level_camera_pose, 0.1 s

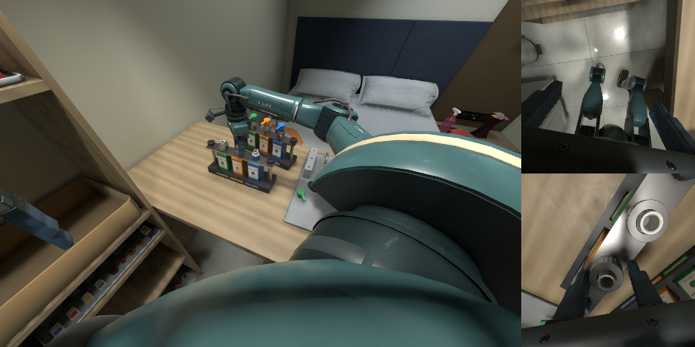R -80 396 530, -1 100 -3, -36 2 93, 47. L -295 214 55, 0 100 0, 71 0 71, 110. Base. Head -45 45. Camera 544, 0 71 71, 100 0 0
R480599383499600497464502593047 L426553264500600500571500571110 B500500500 E500500

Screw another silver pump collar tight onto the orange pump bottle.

R480599383500600498426501567047 E501500
